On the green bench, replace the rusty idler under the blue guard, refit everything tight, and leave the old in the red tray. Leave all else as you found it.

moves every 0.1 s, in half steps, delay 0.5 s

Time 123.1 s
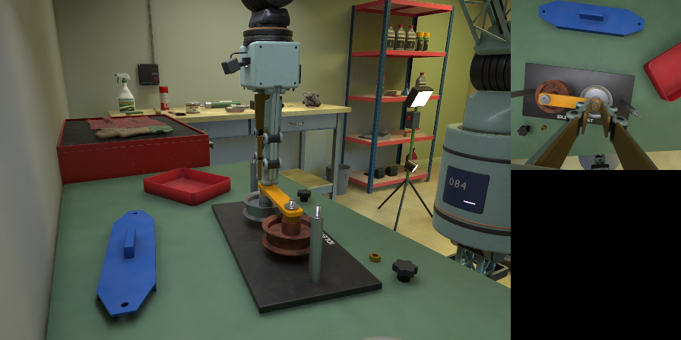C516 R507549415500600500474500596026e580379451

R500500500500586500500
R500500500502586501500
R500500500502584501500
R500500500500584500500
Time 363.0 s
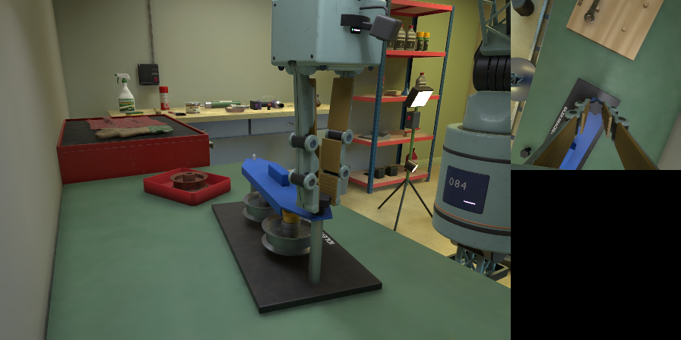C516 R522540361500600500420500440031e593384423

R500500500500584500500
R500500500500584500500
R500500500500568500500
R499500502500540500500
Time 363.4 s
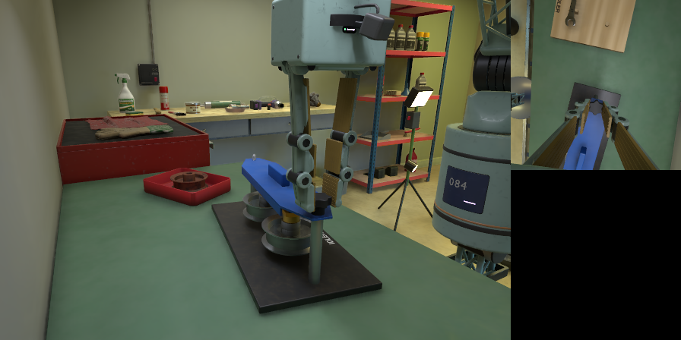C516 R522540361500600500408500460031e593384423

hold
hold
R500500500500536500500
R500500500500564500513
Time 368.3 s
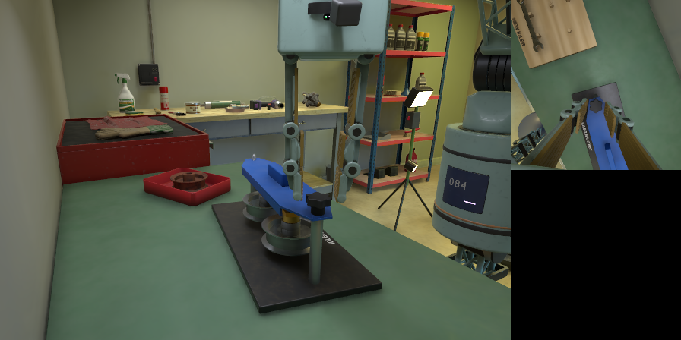C516 R522536361500600500401500512045e594383424

R513502616503440499500
R513506616503440499500
R511508615503440499500
R511510615504440500500
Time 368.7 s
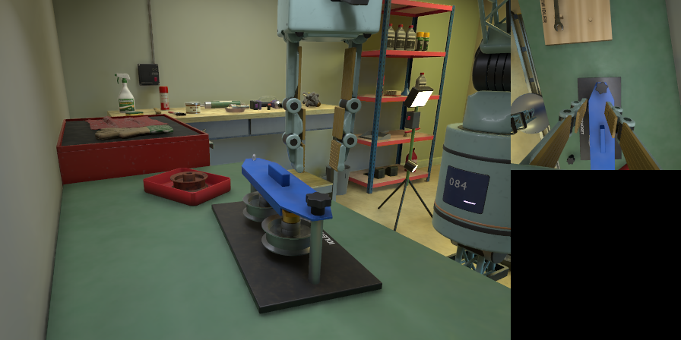C516 R523530373499600500401499488047e597375433

R512516613504440500500
R512522613505442498500
R510528612505442498500
R510538608504440500500
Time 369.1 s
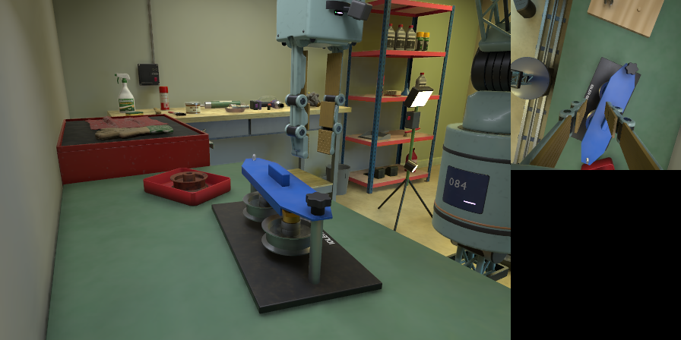C516 R526530396499600498415498447047e599367446

R512548602504440500500
R510558597504442500500
R507574583504440500500
R507588568504440500500
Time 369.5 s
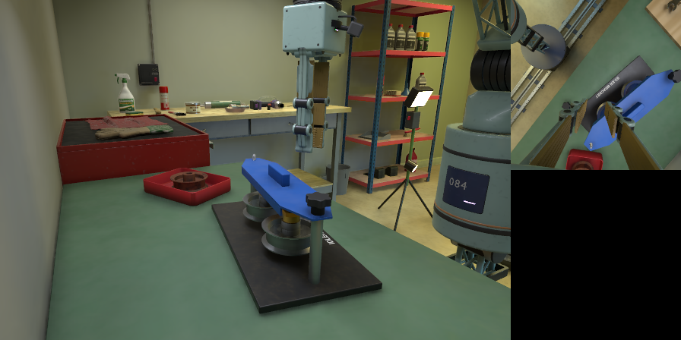C516 R529534423500600498450498413047e600362459

R506586543504450500500
R502574522504462502500
R500550506502478501500
R499532502
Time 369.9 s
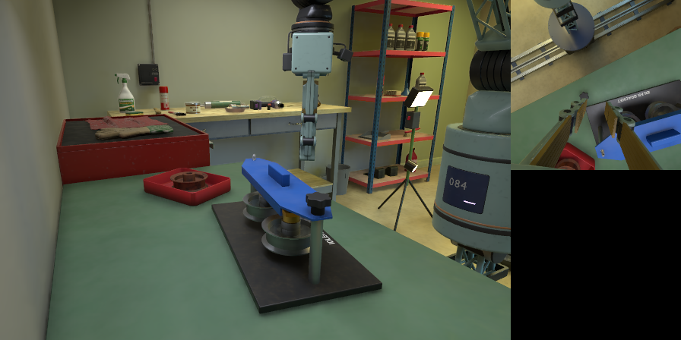C516 R531545444500600499491499400047e595362468

R500516500
R501508498
R500504500
hold
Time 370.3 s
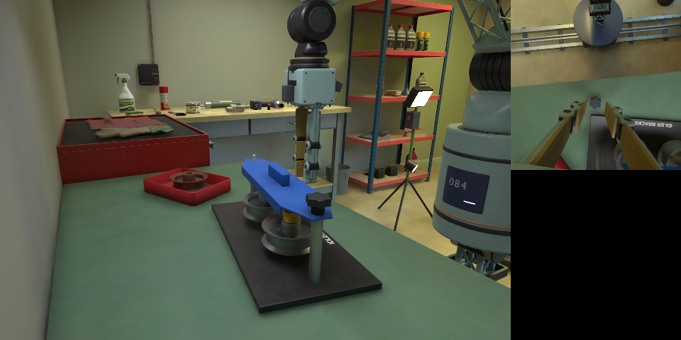C516 R532561452500600499525499403047e583370469

hold
hold
R498506499
R498512499
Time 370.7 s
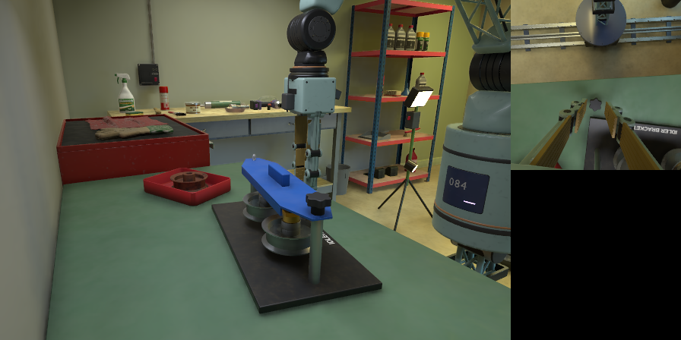C516 R532564452500600500526500403047e580373468

R500524500
R499528502500502500500
R499526502
R500518500499500502460
R500508500499500502460
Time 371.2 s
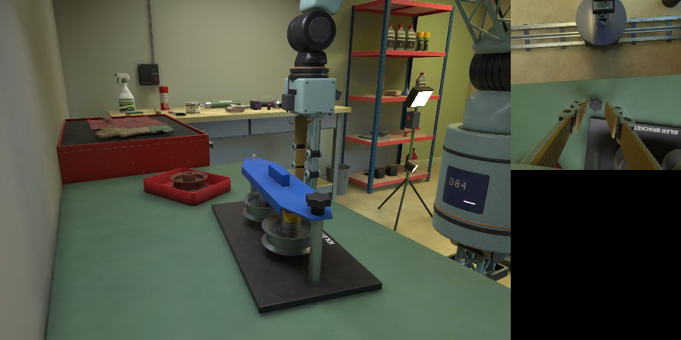C516 R532565452500600500526500403047e579374468

R500502500500500500460
R500500500
R502500501500500500463
hold
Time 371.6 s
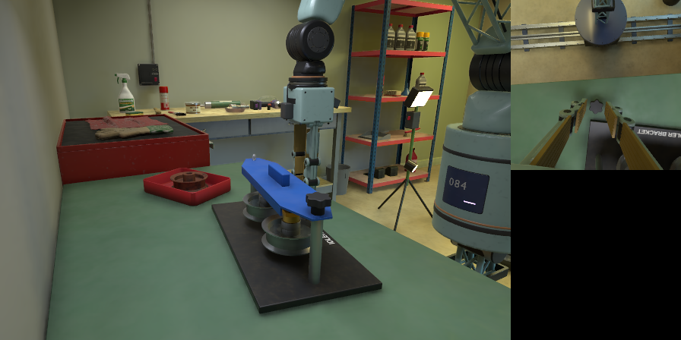C516 R531570452501600500525500403047e576377467

R500500500
hold
hold
R500492500
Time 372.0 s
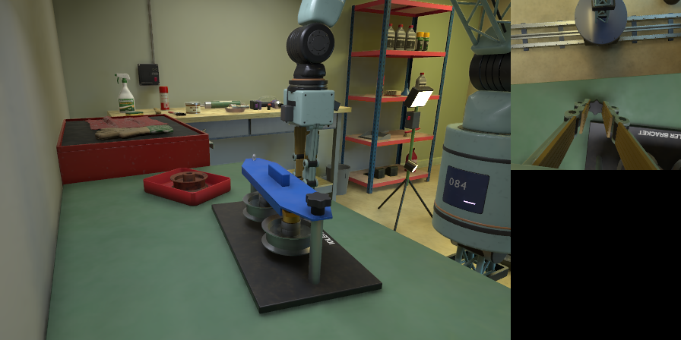C516 R531571452500600500525500403032e575378467

R500484500500496500500
R500472500500482500500
R500464500500462500500
R498454499500442500500
